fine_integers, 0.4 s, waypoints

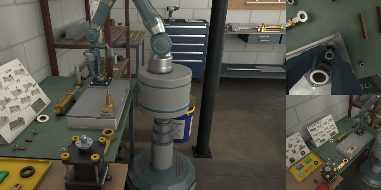R 431 61 933, -1 0 -100, -59 -81 0, 18. Base. Camera -32 1458 1441, 11 -91 -41, -99 -12 0
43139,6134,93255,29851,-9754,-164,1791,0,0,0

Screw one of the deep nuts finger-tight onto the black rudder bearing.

42818,6441,93235,27077,-15892,-184,0,10,-4,0
